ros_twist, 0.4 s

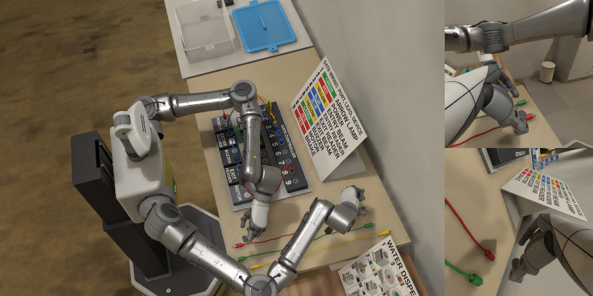R 793 -274 904, 68 -3 -73, 7 100 2, 17, tips 16 27 122, 17 74 123, 7 47 80, -11 43 71. L 343 -271 914, -55 -3 -83, 8 99 -9, 18, tips 16 -27 122, 17 -75 123, 6 -47 80, -11 -43 71. Base. Camera 318 -890 2399, 2 56 -83, 97 -22 -13

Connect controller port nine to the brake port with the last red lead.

right_twist: {linear: {x: 0.039, y: -0.021, z: -0.116}, angular: {x: -0.06, y: -0.22, z: 0.07}}
right_gripper: {position: 0.017}
right_thumb: {thumb_x: 0.000, thumb_y: 0.000, thumb_z: 0.000}
right_index: {index_x: 0.000, index_y: 0.000, index_z: 0.000}
right_middle: {middle_x: 0.000, middle_y: 0.000, middle_z: 0.000}
right_ring: {ring_x: 0.000, ring_y: 0.000, ring_z: 0.000}
left_twist: {linear: {x: -0.050, y: -0.025, z: -0.143}, angular: {x: 0.16, y: 0.24, z: 0.17}}
left_gripper: {position: 0.018}
left_thumb: {thumb_x: 0.000, thumb_y: 0.000, thumb_z: 0.000}
left_index: {index_x: 0.000, index_y: 0.000, index_z: 0.000}
left_middle: {middle_x: 0.000, middle_y: 0.000, middle_z: 0.000}
left_ring: {ring_x: 0.000, ring_y: 0.000, ring_z: 0.000}
cmd_vel: {linear: {x: 0.000, y: 0.000}, angular: {z: 0.000}}
